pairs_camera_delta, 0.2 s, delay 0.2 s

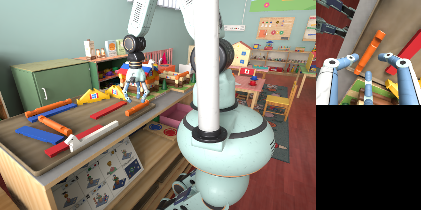R -100 -31 855, 0 92 39, -84 -22 50, 53, tips 0 -34 146, 30 17 146, -30 17 147. Base. Camera 1197, 1 -92 -40

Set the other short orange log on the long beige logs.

position x=+0 y=+12 z=+5 rotation rx=+0.1 ry=-0.1 rz=+0.2 grip=-1 thumb thumb_x=+0 thumb_y=+0 thumb_z=+0 index index_x=+0 index_y=+0 index_z=+0 middle middle_x=+0 middle_y=+0 middle_z=+0 | base forward=+0 left=+0 turn_left=+0.0
